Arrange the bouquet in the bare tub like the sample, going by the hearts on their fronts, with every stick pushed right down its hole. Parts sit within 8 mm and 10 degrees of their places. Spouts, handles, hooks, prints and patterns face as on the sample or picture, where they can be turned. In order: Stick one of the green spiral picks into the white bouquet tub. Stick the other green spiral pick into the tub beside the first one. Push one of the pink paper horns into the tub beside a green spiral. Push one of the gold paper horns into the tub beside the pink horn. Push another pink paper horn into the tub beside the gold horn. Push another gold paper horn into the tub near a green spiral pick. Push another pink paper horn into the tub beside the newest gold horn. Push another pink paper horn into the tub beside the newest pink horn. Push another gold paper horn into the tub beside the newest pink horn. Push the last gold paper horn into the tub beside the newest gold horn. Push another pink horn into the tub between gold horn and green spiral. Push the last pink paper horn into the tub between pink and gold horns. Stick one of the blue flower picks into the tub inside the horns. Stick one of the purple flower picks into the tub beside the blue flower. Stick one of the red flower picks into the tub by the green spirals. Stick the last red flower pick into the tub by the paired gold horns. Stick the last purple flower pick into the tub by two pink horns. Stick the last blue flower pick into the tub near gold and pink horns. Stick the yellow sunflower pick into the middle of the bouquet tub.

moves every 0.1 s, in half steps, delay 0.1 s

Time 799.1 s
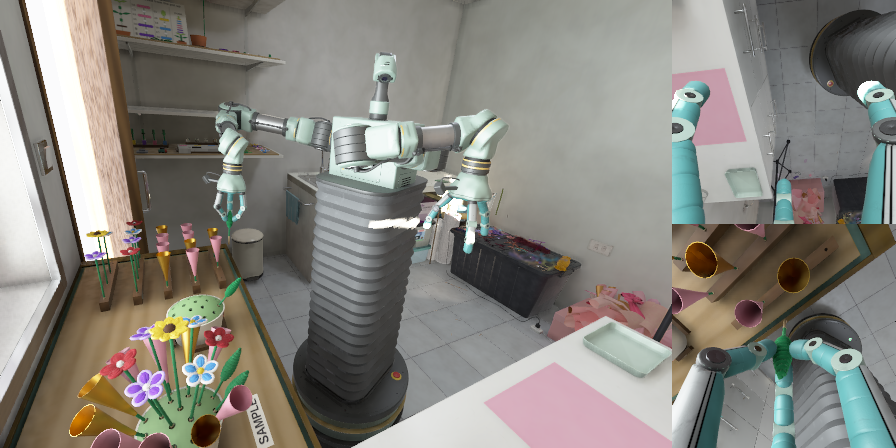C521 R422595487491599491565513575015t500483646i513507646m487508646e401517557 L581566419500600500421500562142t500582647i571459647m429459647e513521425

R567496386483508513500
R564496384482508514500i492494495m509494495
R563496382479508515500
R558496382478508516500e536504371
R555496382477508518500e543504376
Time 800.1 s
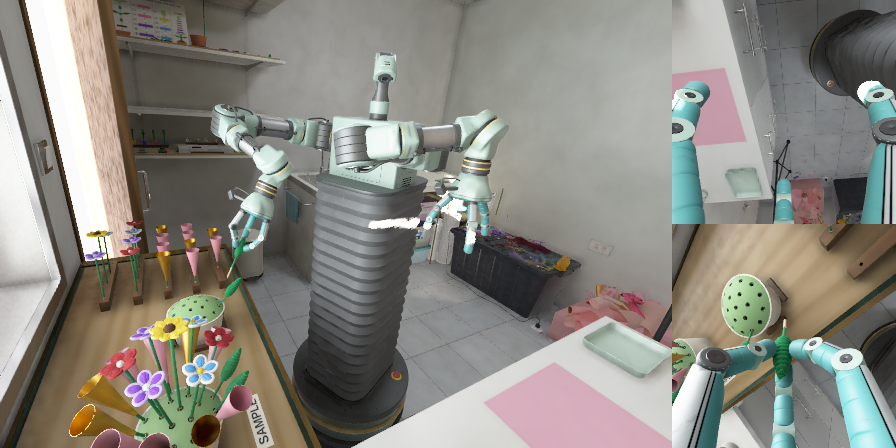C521 R444597435461585464565553555015t500483646i513507646m487507646e418520503 L581567419500600500421500562142t500582647i571459647m429459647e513520425

R513532445482506514500
R500524476
R497512493495502504500
hold
R500498503
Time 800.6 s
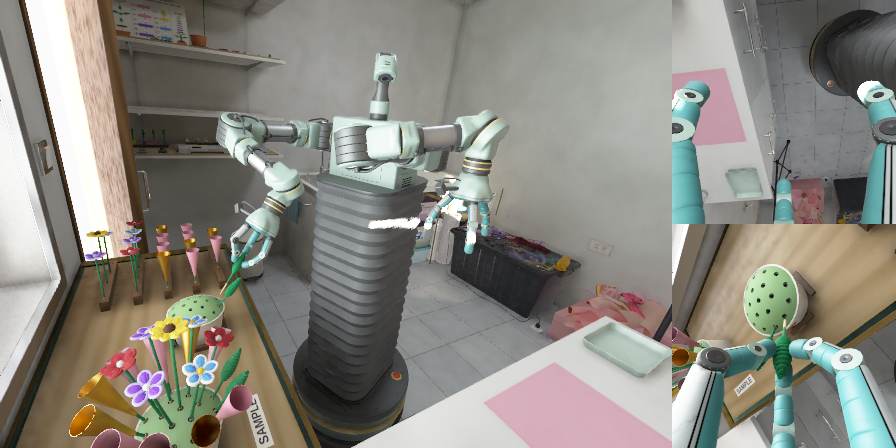C521 R445601429456580460563560550015t500483646i513507646m487507646e423525496 L581567419500600500421500562142t500582647i571459647m429459647e513520425

hold
R500498500
R494506498500498497500
R488514496498496496500
R485520494
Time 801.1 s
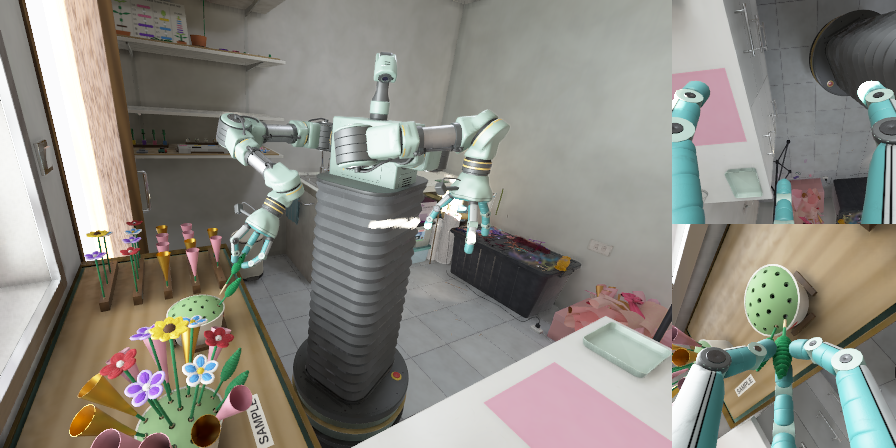C521 R444602428457580459563559550015t500483646i513507646m487507646e423526497 L581567419500600500421500562142t500582647i571459647m429459647e513520425

R487520493
R490518493
R492514494500500500500
hold
hold
